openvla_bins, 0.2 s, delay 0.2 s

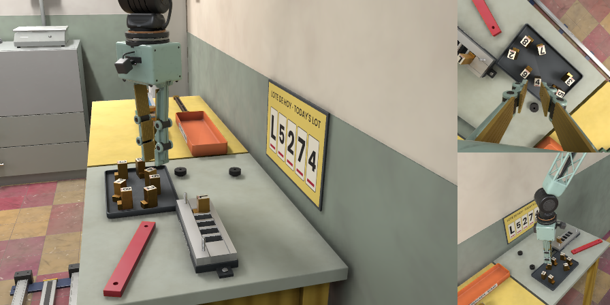R -165 -1 1014, 0 94 34, -75 -22 62, 32. Camera 443, 0 -94 -35

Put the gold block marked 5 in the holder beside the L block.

118 124 141 127 147 136 47
